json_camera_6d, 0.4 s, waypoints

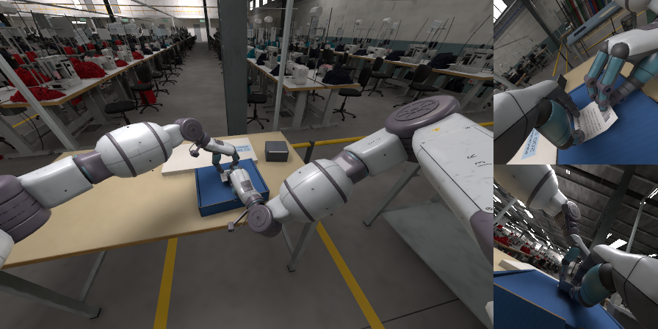R -62 63 687, -35 1 94, -18 -98 -6, 0, tips 22 49 152, 29 66 154, 6 65 153. L -92 18 757, 3 73 69, -93 28 -26, 30, tips 22 -33 154, 30 -83 155, 6 -84 154. Base. Camera 580, 0 -77 -63
{"right": {"position": [-0.062, 0.063, 0.687], "rotation": [-0.920, 0.191, -0.342, -0.181, -0.982, -0.059], "gripper": 0.000, "thumb": [0.022, 0.049, 0.152], "index": [0.029, 0.066, 0.154], "middle": [0.006, 0.065, 0.153]}, "left": {"position": [-0.092, 0.018, 0.757], "rotation": [0.376, 0.630, -0.680, -0.926, 0.278, -0.255], "gripper": 0.030, "thumb": [0.022, -0.033, 0.154], "index": [0.030, -0.083, 0.155], "middle": [0.006, -0.084, 0.154]}, "base": [0.000, 0.000, 0.000]}

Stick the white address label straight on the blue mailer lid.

{"right": {"position": [-0.062, 0.063, 0.688], "rotation": [-0.920, 0.192, -0.343, -0.179, -0.981, -0.069], "gripper": 0.000, "thumb": [0.022, 0.052, 0.152], "index": [0.029, 0.064, 0.153], "middle": [0.006, 0.064, 0.153]}, "left": {"position": [-0.092, 0.021, 0.760], "rotation": [0.373, 0.629, -0.682, -0.927, 0.276, -0.252], "gripper": 0.030, "thumb": [0.022, -0.032, 0.153], "index": [0.030, -0.083, 0.155], "middle": [0.005, -0.083, 0.154]}, "base": [0.001, 0.000, 0.000]}
